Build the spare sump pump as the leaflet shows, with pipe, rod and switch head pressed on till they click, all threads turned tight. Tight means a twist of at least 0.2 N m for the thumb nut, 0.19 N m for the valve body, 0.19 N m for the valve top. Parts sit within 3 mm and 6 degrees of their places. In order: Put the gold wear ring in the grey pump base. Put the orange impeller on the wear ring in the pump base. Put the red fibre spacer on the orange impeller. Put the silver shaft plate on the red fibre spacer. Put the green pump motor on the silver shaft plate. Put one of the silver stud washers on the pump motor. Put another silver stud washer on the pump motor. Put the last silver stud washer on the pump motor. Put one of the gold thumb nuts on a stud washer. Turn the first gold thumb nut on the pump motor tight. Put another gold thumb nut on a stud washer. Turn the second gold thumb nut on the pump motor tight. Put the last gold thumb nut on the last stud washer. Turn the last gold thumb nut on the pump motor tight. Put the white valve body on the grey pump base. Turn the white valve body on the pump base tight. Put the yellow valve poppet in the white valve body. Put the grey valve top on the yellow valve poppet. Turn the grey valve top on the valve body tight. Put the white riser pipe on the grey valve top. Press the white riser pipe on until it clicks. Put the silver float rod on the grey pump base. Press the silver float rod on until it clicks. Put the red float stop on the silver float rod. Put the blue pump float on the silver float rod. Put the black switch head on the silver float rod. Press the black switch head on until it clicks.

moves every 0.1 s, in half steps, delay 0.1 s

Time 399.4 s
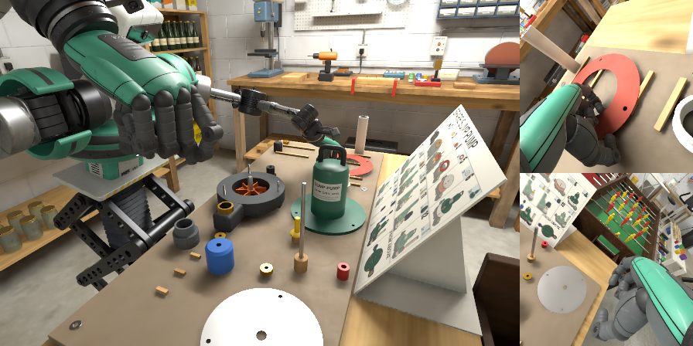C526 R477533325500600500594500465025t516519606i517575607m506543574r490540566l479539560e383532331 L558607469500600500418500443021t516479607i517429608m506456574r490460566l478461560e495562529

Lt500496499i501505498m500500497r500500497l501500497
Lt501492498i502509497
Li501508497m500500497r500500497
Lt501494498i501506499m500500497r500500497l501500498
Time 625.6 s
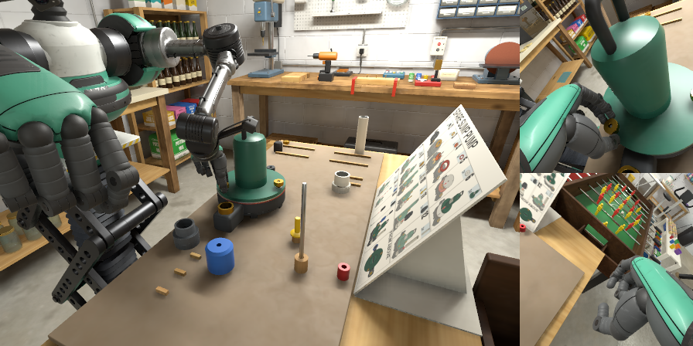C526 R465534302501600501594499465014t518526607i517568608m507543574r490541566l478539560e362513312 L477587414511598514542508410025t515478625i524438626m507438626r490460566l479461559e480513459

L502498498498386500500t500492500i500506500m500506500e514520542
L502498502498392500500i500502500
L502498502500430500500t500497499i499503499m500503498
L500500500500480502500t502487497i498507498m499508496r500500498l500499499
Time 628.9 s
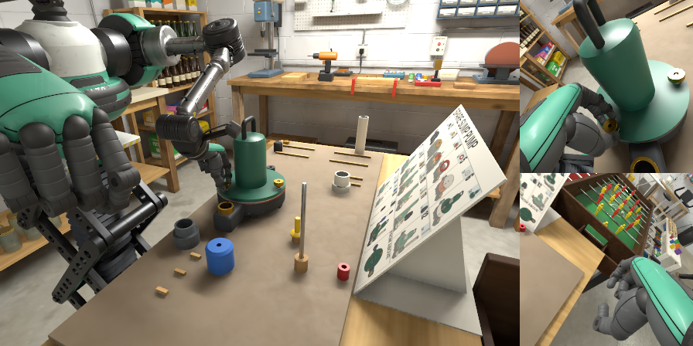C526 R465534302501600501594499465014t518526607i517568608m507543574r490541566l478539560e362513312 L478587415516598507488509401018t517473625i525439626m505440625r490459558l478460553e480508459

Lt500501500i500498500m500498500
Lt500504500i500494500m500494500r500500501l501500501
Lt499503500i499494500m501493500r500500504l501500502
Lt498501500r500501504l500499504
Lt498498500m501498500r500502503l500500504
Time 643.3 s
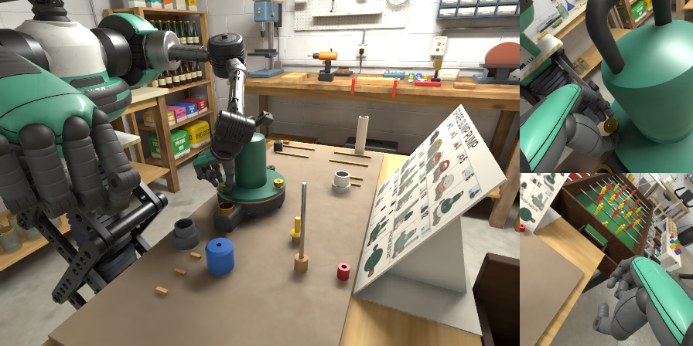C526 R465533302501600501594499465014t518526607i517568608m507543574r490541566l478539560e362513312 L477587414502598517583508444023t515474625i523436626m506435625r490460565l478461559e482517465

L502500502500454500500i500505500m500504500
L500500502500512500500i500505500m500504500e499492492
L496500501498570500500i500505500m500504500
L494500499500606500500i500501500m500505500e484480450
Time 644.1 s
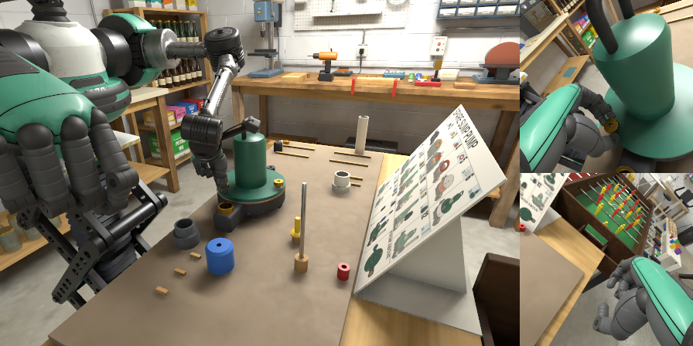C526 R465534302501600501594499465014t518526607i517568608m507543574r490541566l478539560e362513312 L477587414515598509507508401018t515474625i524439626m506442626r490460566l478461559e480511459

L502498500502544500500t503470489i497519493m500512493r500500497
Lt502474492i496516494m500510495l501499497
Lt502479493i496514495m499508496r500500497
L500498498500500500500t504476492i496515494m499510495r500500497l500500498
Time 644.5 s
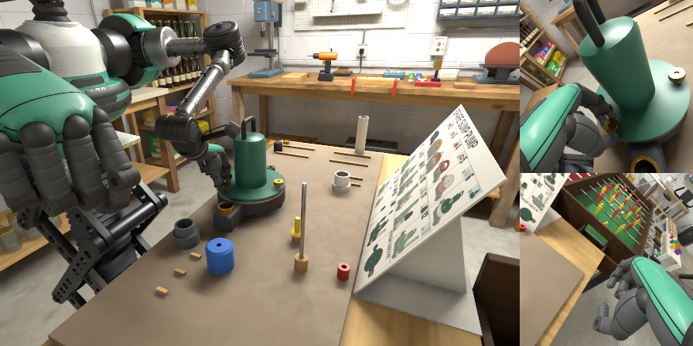C526 R465534302501600501594499465014t518526607i517568608m507543574r490541566l478539560e362513312 L477587415517598507488509401015t514472624i524441626m506442625r490460562l479460556e480510459

Lt502488497i499508498m500506498r500500499l500500499
L500498500t501500500i501501500m501500500r500500502l500500501
Lt500501500i500499500r500500502
Lt500502499i500499499m500499499
Lt500502499i499498499m500499499
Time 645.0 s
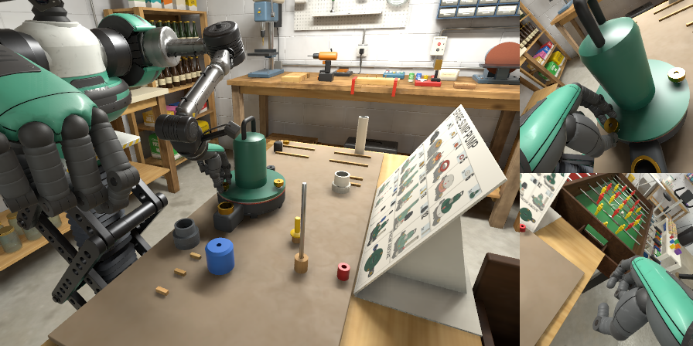C526 R465534302501600501594499465014t518526607i517568608m507543574r490541566l478539560e362513312 L477587414517598507488509401019t514474624i526439626m507440625r490460563l479460557e480510459

Lt500503500i500498500m500498500
Lt501504501i499492500m500492500r500500501l500500501
Lt501501501i499494500m500491500r500500502l500500502
Lt501498500i499496499
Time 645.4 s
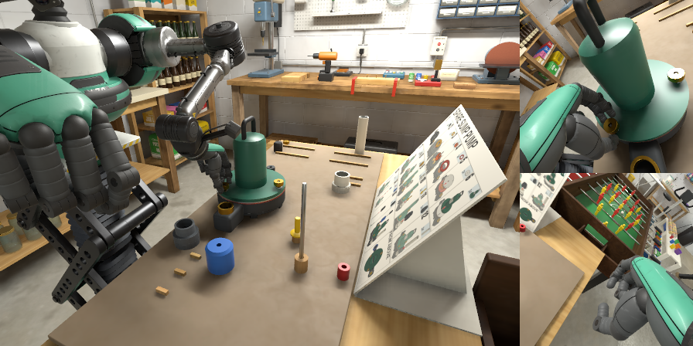C526 R465534302501600501594499465014t518526607i517568608m507543574r490541566l478539560e362513312 L477587414517598506488509401029t514477624i525432626m507433625r490460564l479460558e480510459

Li499500499m500499500r500500502
L500500498500474500500l500501501e497500494
L502500498498430500500
L501500496498398500500t500499500
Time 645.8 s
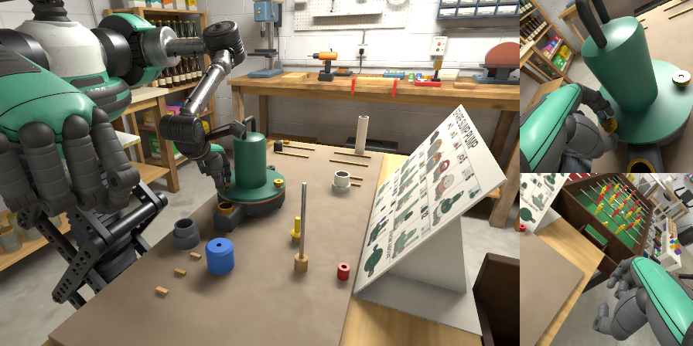C526 R465533302501600501594499465014t518526607i517568608m507543574r490541566l478539560e362513312 L477587414515598510512508401027t515474624i524432625m507432625r490460566l479461559e480511459

L502500498500386500500e507534517
L502500500500386500500t500496500i500504500m500505500
L504500499498386500500e516520552
L502500502498410502500t500496500i500504500m500505500
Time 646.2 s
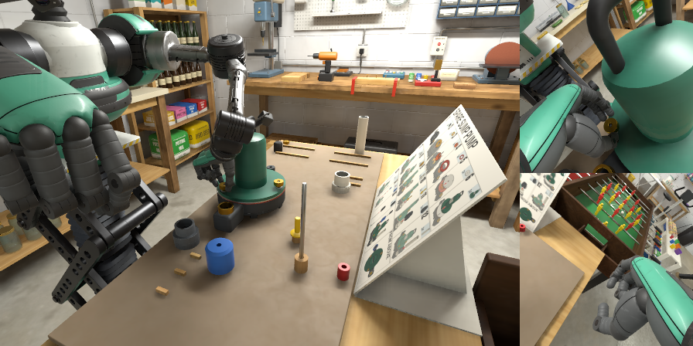C526 R465534302501600501594499465014t518526607i517568608m507543574r490541566l478539560e362513312 L478587414502598517583508444022t514473624i524435625m507436625r490460566l478461559e482518465

L502498502498454502500t501502500i500504500m500505500
L498500502500514500500i500504500m500505500
L496500503500572498500i500504500m500505500e490486459
L496500501500606498500i500504500m500499500
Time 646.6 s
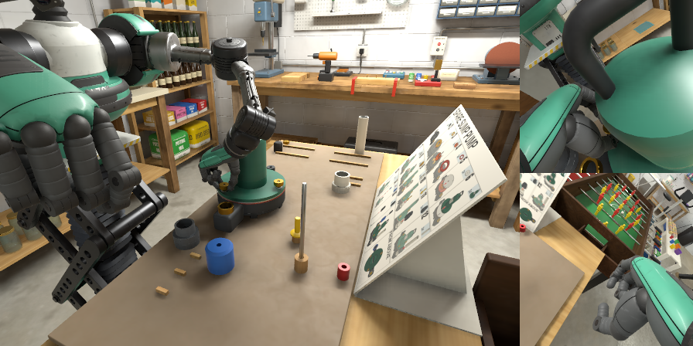C526 R465534302501600501594499465014t518526607i517568608m507543574r490541566l478539560e362513312 L477587414502599517580508441020t515475624i524439625m507441626r490460566l478461559e482518465

L498500500500614500500t500494499i499502499m499502499e486472458
L500498502502616500500t501484496i498507497m499507496r500499498l501499498
L501498504502616498500t502474492i497512495m499513494r500500497
L500498502500590498500t503473491i498515495m499514494l501500497e500470500
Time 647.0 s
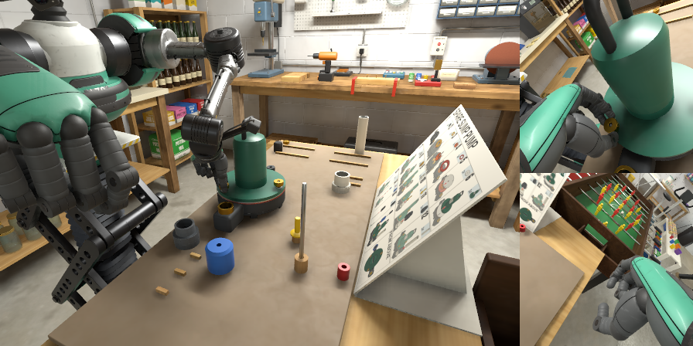C526 R465534302501600501594499465014t518526607i517568608m507543574r490541566l478539560e362513312 L477587414515598509507508401016t515472624i524439625m506441625r491460564l479460558e480512459

L502498500500544500500r500500497l500500498
L502498500m500513494r500500497l500500498
Ll500500498
Lr500500497l500499498
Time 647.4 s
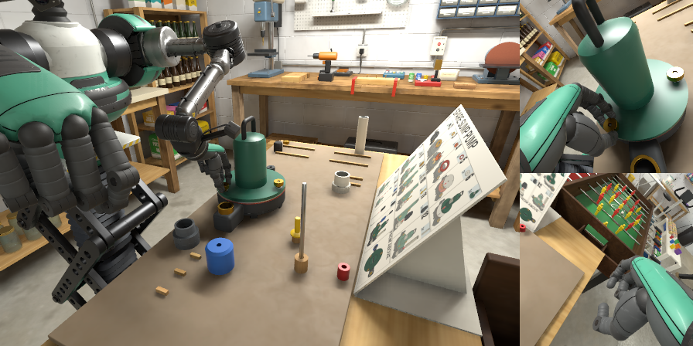C526 R465533302501600501594499465014t518526607i517568608m507543574r490541566l478539560e362514312 L477587414516598506487508401014t515471624i525440625m506442625r491460561l479460555e480509459

Lt501487496i498507497m500506497r500500499l500500499
Lt500499500i499500500m499500500r500500501l500500501
Lt500501500i500499500m499499500
Lt500501500i500499500m499499500
Lt501502500i500498500m500499500
Lt501502500i500497500m500498500
Lt501504500i500496500m500496500
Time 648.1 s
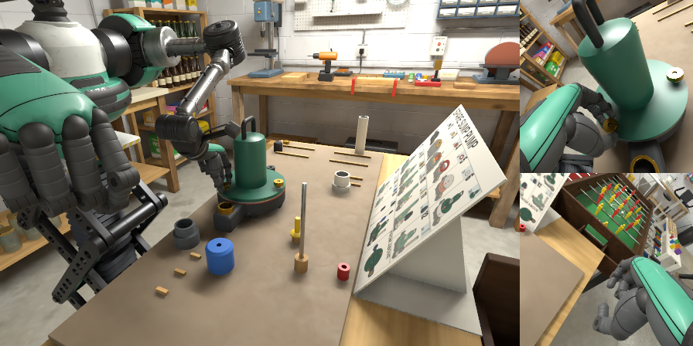C526 R465534302501600501594499465014t518526607i517568608m507543574r490541566l478539560e362514312 L478587414517598506487508401020t515473624i525437626m505439625r491460561l479460555e480509459

Lt500502500i500498500m500496499
Lt500499500
Lt500498500i500498500m500497500r500500501l500500501
L500500500500474500500m501497501r500500502l500500502
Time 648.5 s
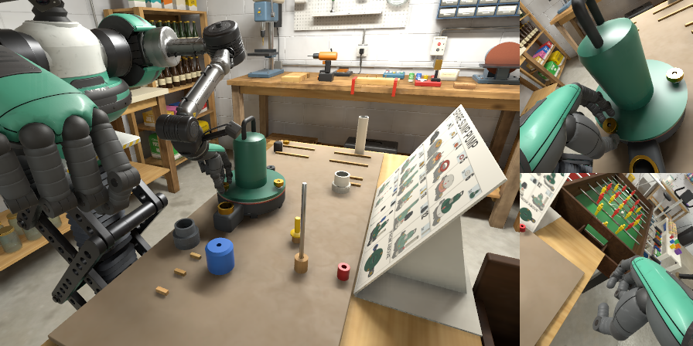C526 R465534302501600501594499465014t518526607i517568608m507543574r490541566l478539560e362514312 L478587414517598506488508401025t515475624i525434626m505435625r491460561l479460555e480509459

L500500500500428500500i499499500r499499503l500501503e500522498
L500500498500398500500m501499500r499499503
L502500498500388500500r500500502l500500502e506530515
L504500499498386500500t500495500i500506500m501505500r500500502
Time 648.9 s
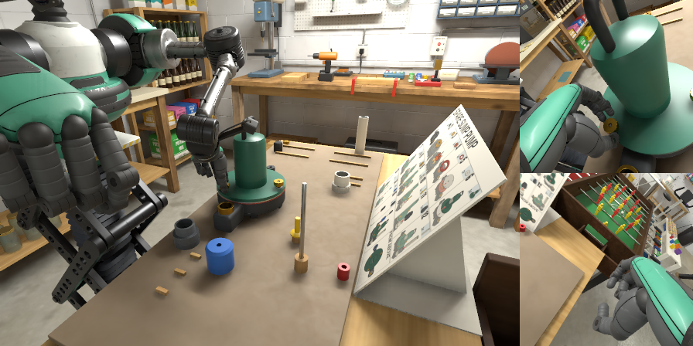C526 R465534302501600501594499465014t518526607i517568608m507543574r490541566l478539560e362514312 L477587414511598514542508410026t515474624i524433626m506433625r490460564l478461558e481515460

L504498499498386500500t500495500e516520550
L502498502498410502500i500506500m500505500
L500500502498454500500t501501500i500507500m500506500
L498502502500512500500i500502500m500505500
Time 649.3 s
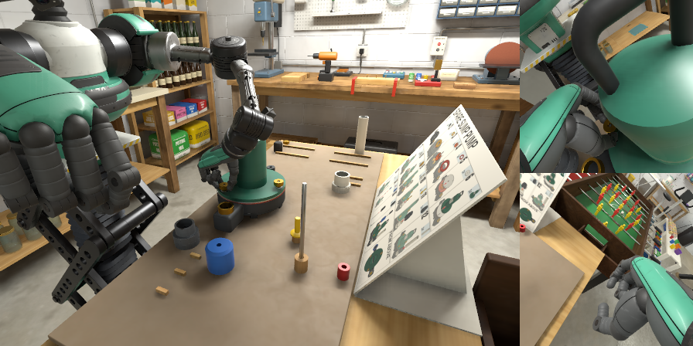C526 R465533302501600501594499465014t518526607i517568608m507543574r490541566l478539560e362513312 L478587414499598517590509457019t514472625i524438626m506438625r490460566l478461559e483518468

L496500503500570500500t502494499i499504499m500502499e490488459
L498500500500606500500t502481495i498507497m500504497r500500498l501500498
L498500500500616498500t502471490i497513495m499508495r500500497e486474460
L498498502500616498500t502470489i497515494m499511495l501500497
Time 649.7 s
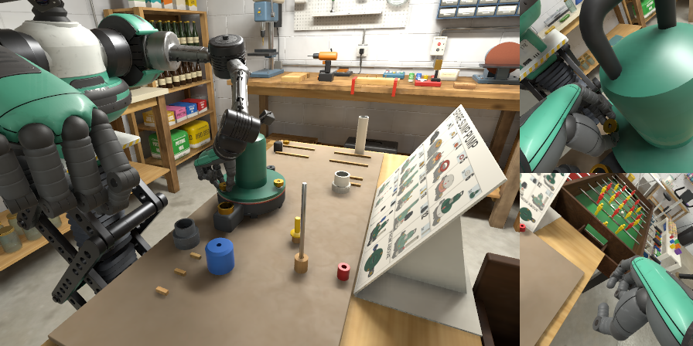C526 R465534302501600501594499465014t518526607i517568608m507543574r490541566l478539560e362513312 L478587414507599515558508419016t516471624i524439626m506440625r490460565l479461558e481515461

L499498504502618500500t501472489i497517493m499512494r500500497e494460485
L499498504502592500500r500500497l501500498
L498498502502544500500m500511495l501500498
Li497516494r500500497l500500498
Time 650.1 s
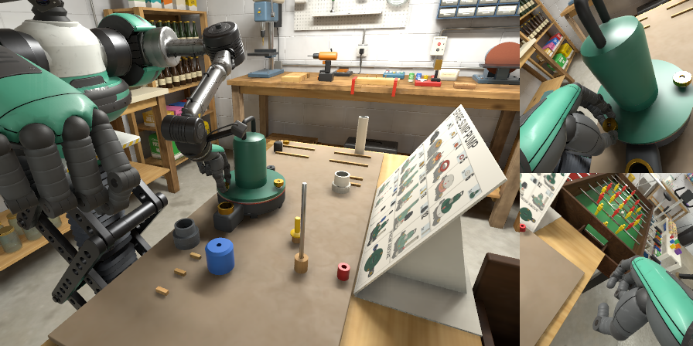C526 R465534302501600501594499465014t518526607i517568608m507543574r490541566l478539560e362513312 L478587414517598506489508401014t515470624i524440626m505441624r490460561l479461556e480509459

Lt500475491i497514495m501509496l500500498
Lt499479493i498513496m501508497r500499497l500500498
Lt500489497i499507498m500504498r500500499l500500499
Lt501500500i500501500m499501500r500500501l500500501
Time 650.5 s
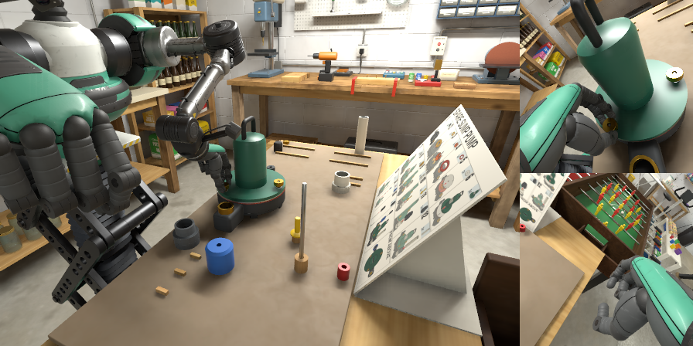C526 R465534302501600501594499465014t518526607i517568608m507543574r490541566l478539560e362513312 L478587414517598506487509401015t515470624i525439626m506440625r490460558l479460553e480509459

Lt501501500i499499500m499500500
Lt500501500i499498500m499499500
Lt500501499i499498499m500498499r500500501
Lt500502499i500498499m500497499
Lt500503500i500494499m501495500r500500502l500500502
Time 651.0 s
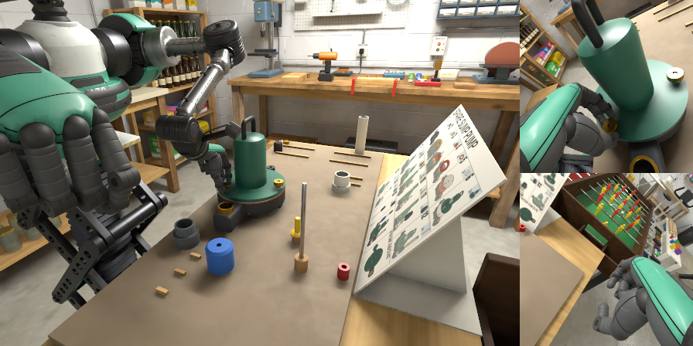C526 R465534302501600501594499465014t518526607i517568608m507543574r490541566l478539560e362513312 L478587414517598507488509401020t515473624i524437626m505438625r490460560l479460554e480509459

Li500496500m501495501l501501502
L500498500498474500500t500500501r500500502l501501503
L500498498498428500500r500500502
L500500498500396500500r500500502l500500502e503536506
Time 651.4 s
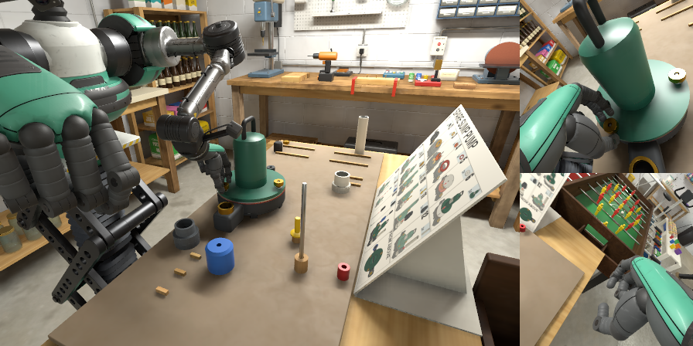C526 R465534302501600501594499465014t518526607i517568608m507543574r490541566l478539560e362513312 L477587414515598508503508400027t515475625i524432625m506433625r491460562l479461557e480512459

L502500498500388500500r500500502
L502500500498386500500t500493500i500506500m500505500r500500503l500500502e513524530
L502500502498386500500
L502498502498410502500t500498500i500506500m500505500
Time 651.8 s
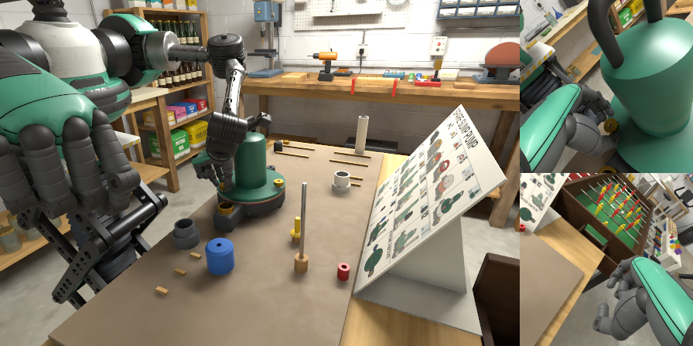C526 R465534302501600501594499465014t518526607i517568608m507543574r490541566l478539560e362514312 L477587414504598517576508436023t514473625i524435626m506435625r491460565l479461559e482518466

L502500502500454502500i500506500m500505500
L501500504500512500500t503499499i500506500m500505500e499494490
L496500503498570498500m500500499
L496500501500606498500t501485496i499504498m500504497r499500499l500499499e484478450
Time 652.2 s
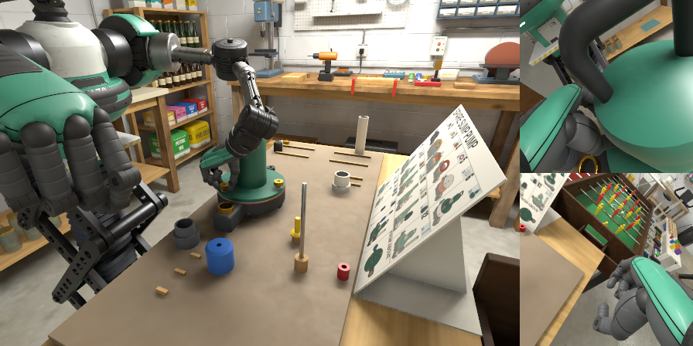C526 R465533302501600500594499465014t518526607i517568608m507543574r490541566l478539560e362514312 L478587414500599517586509450019t515474625i525441626m506440626r491460566l479461560e482518466

L496500501502616500500t501473492i498508496m500508496r500500497l500500498
L498498502502618500500t502466488i497513494m499512495l501500497e490468471
L497498505502618500500t501469489i497515494r500500497l501499497
L497496505502592500500t500471489m500512494r500500497l501499497
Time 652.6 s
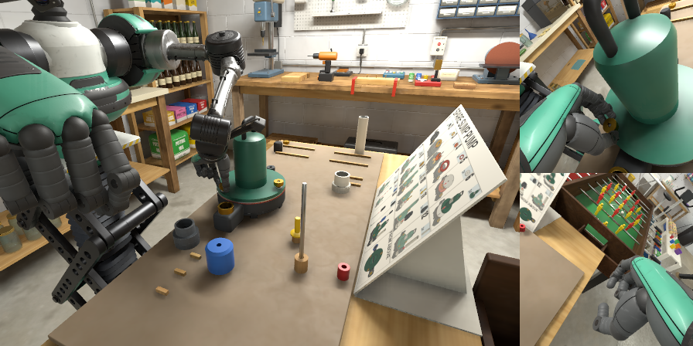C526 R465534302501600501594499465014t518526607i517568608m507543574r490541566l478539560e362513312 L478587414514599511518508402014t516470625i525440626m505441625r491460564l479461557e480512459

L498496502500544500500r500500497
L498498502500512500500t498471488r500500497l500500498
hold
Lr500500497l500500498
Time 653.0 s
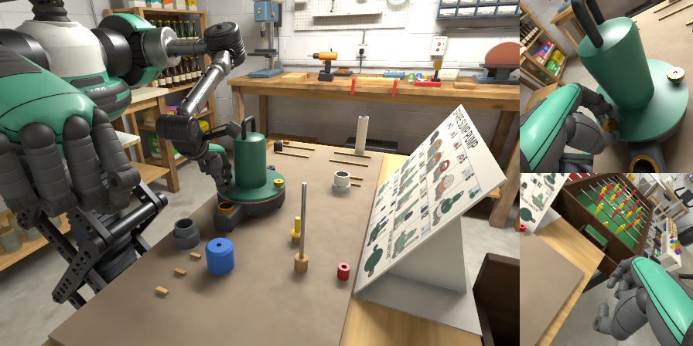C526 R465534302501600501594499465014t518526607i517568608m507543574r490541566l478539560e362513312 L478587414516598506488508401014t517470625i526440625m506441624r491460560l479460554e480510460

Lt498485496i498507498m499506498r500500499l500500499
Lt500501500i500501500m500501500r500500501l500500501
Lt500501500i500499500m500499500
Lt500501500i500499500m501499500
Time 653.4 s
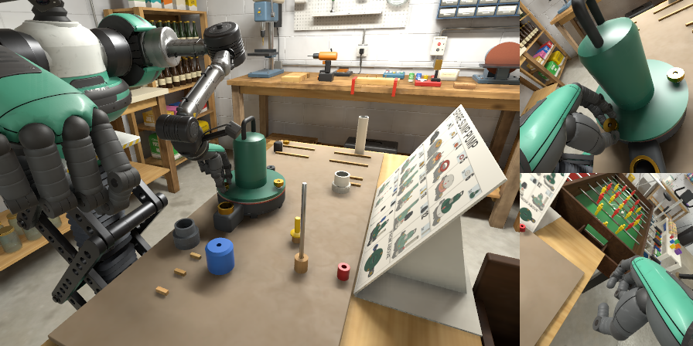C526 R465534302501600501594499465014t518526607i517568608m507543574r490541566l478539560e362513312 L477587414516598506488508401018t518473625i526439626m506440625r491460560l479460554e480510460

L500498500t500501500i500498500m500498500
Lt500502500i500497500m500497500
Lt499504499i499493499m500493500r500500502l500500502
Lt498502499i498495499r500499504l501501502
Lt498500499m500496500l501501503
